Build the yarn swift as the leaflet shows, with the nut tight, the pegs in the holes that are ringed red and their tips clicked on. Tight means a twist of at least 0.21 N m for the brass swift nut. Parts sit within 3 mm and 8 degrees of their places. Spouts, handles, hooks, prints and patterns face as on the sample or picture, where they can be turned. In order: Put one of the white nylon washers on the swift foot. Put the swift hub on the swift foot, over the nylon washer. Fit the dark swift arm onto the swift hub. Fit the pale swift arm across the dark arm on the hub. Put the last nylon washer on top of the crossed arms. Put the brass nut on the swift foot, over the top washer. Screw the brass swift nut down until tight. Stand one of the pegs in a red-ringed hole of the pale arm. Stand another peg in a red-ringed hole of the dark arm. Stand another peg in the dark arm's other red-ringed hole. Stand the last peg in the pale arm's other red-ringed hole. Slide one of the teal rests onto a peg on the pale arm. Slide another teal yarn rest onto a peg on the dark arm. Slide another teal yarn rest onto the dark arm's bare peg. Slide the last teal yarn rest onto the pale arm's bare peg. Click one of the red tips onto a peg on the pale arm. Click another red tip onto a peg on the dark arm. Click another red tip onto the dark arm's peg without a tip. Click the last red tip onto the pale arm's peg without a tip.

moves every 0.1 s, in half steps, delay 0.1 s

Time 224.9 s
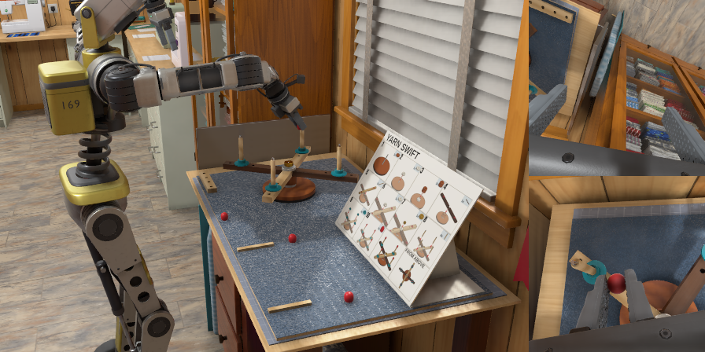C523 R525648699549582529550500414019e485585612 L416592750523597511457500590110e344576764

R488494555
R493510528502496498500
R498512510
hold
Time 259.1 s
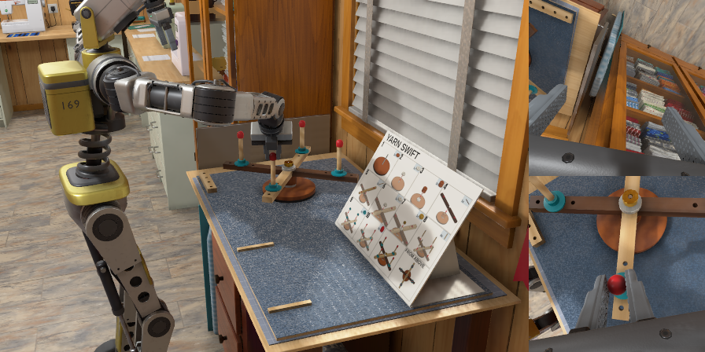C523 R501652638502585553600499496020e470587546 L415591750523597511457500590110e344576764

R498510498
R500506498498500502513
hold
R500502500
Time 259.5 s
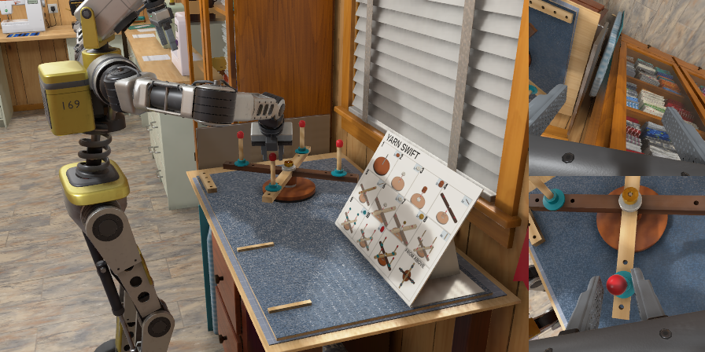C523 R501653637502585552600500496033e470587546 L416592750523597511457500590110e344576764

R498498500
hold
hold
hold
R499478488
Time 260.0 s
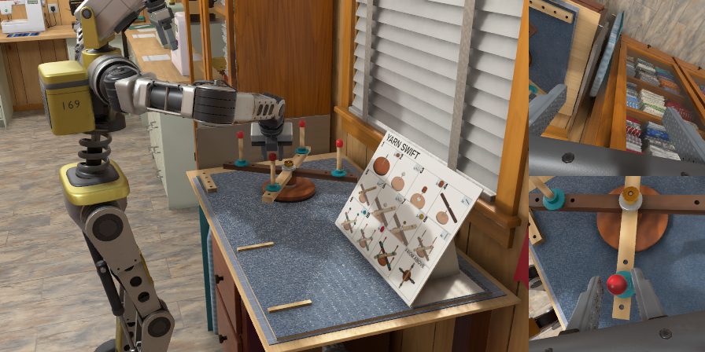C523 R501653638502585552600500496033e470587546 L416591750523597511457500590110e345576764

R499460476
R497456472
R491460476
R473460479
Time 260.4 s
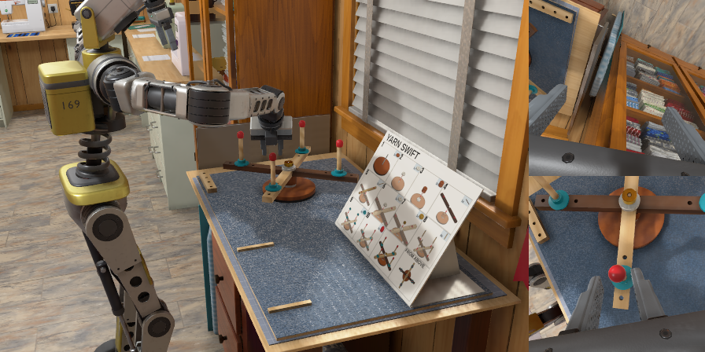C523 R500646633502585552600500496033e467586542 L416591750523597511457500591110e345576764

R453458478498500500529
R437448475
R431444473500498500530
R441456476
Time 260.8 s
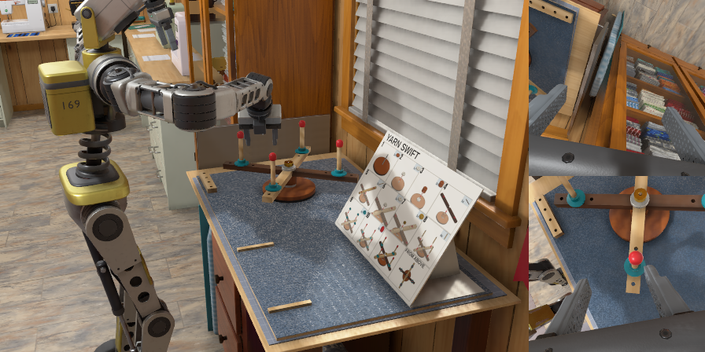C523 R491636629502586551600500496062e459586535 L416591750523597511457500590110e344576764

R459472484
R480486493
hold
hold
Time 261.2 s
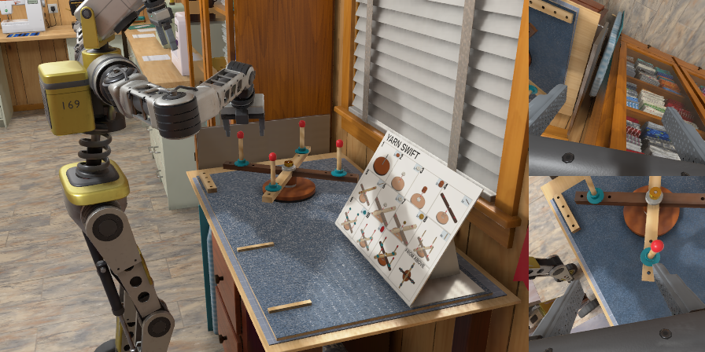C523 R482629625502586552600500497080e452587530 L416591750523597511457500590110e344576764

hold
hold
hold
hold
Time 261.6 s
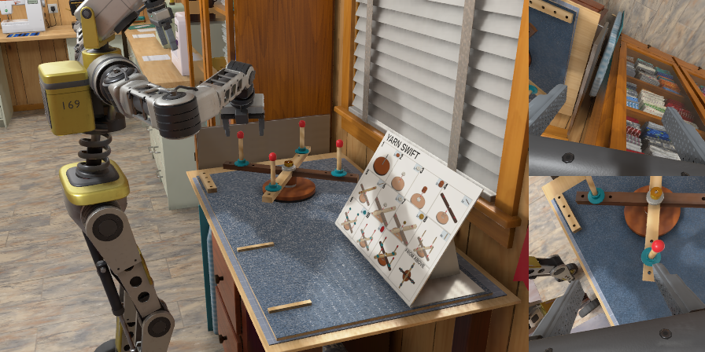C523 R482629625502586552600500497080e453587530 L416591750523597511457500590110e344576764

hold
hold
hold
hold
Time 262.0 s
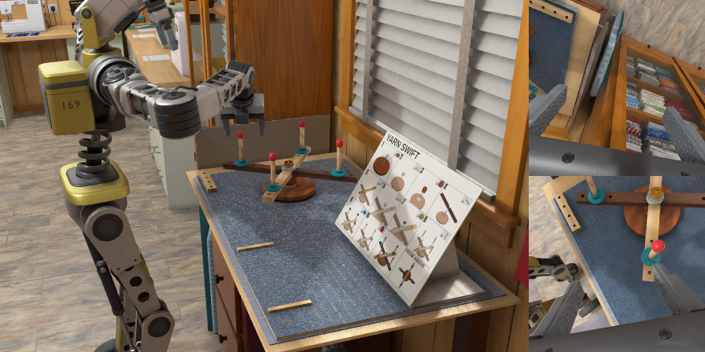C523 R482629625501586552600500497080e453587530 L416591750523597511457500590110e344576764

done
